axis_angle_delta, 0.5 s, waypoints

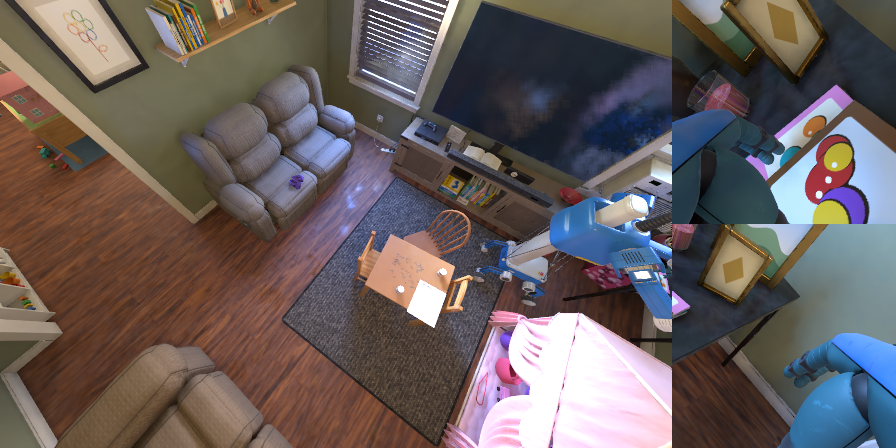R 586 -176 822, 0 0 -100, 100 0 0, 96, tips 15 -12 123, 21 106 124, 4 106 125. L 654 115 695, -7 -1 -100, -99 -11 7, 96, tips 15 11 123, 21 -105 125, 4 -105 125. Base. Camera -1323 -1392 2292, -19 42 -89, 89 46 3

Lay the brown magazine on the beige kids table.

right position: 0.0 0.0 0.0; rotation: -0.76 -0.65 -0.05 0.1; thumb: 0.0 0.0 0.0
left position: -4.5 -0.3 0.8; rotation: 0.10 -0.99 0.01 20.7; gripper: 5.5; thumb: 0.0 -2.5 0.1; index: 0.0 2.5 0.1; middle: 0.0 2.4 0.0
base: 0.0 0.0 0.0
